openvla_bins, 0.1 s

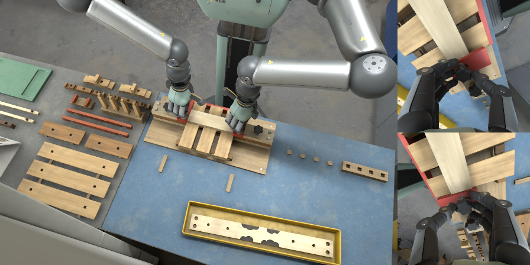R -55 -91 1122, 3 43 90, -51 78 -36, 30, tips 0 -24 145, 23 20 146, 0 24 147, -23 19 146. L 153 -34 1087, 3 45 89, 75 -60 28, 32, tips 0 24 145, 23 -19 147, 0 -25 147, -23 -18 146. Base. Camera 1064, -3 -44 -90

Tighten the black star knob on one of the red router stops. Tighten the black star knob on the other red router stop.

128 128 128 129 145 163 24 128 137 122 128 123 126 128 123 126 128 123 126 128 128 128 129 145 163 25 128 118 123 128 134 126 128 134 126 128 134 126 128 128 128
